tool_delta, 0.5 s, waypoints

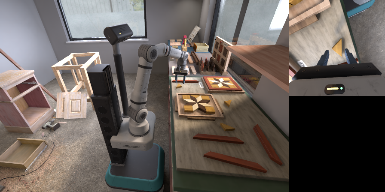R 275 553 1064, -1 100 -1, -90 0 43, 52. Base. Camera 630, -3 54 84, 100 5 0

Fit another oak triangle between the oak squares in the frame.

R502499526501500503500
